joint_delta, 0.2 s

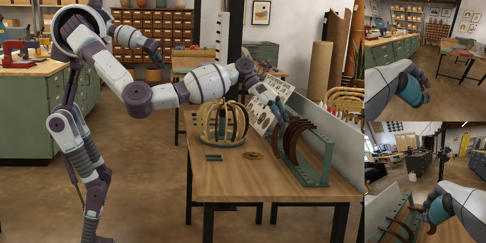R joints 60 41 -28 79 5 -86 110, 883 -566 1046, 56 -4 -83, -2 -100 3, 0, tips 21 45 154, 29 66 154, 7 65 153. L joints 95 107 -100 130 28 -91 162, 402 720 1061, 52 33 -79, 47 -88 -5, 14, tips 22 -41 153, 34 -75 155, 9 -75 154. Torso joints 531. Base. Camera 420 -1916 1437, 5 96 -29, 100 -5 2

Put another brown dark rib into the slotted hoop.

R453527518601526452504499t500509498i500494497m500496498 L500500501500500499500499t500500500i499500500m500501500 B500500500
